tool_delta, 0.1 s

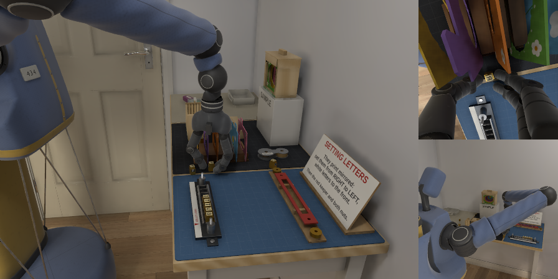R 4 454 828, -2 100 6, 98 3 -18, 22, tips 0 -23 176, 15 22 178, -15 21 178. Base. Camera 481, 0 41 91, 100 0 0

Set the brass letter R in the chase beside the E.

R500500500500500500491t500505500i500494500m500495500 B500500500
